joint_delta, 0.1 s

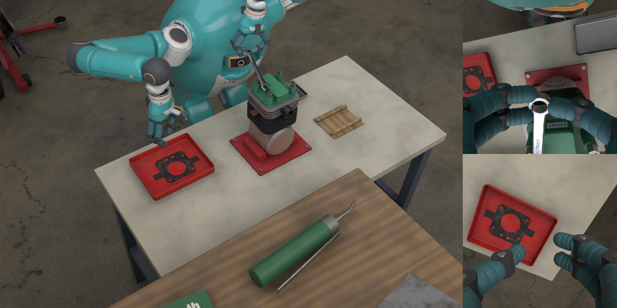R joints 100 116 -48 110 114 -104 88, 392 -436 274, 0 -1 -100, 48 -88 1, 28, tips 0 -23 145, 12 22 147, -12 22 147. L joints 168 45 -87 114 -39 74 173, 264 -57 317, -7 -10 -99, 25 96 -12, 10, tips 0 16 130, 12 -11 130, -12 -13 131. Torso joints 342. Base. Camera 1367 -857 1374, -55 37 -75, 56 83 -1

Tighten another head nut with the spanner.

R499500499501500501500499t500500500i500500500m500500500 L513491476495507482496490t500489494i500510494m500513490 B500500500
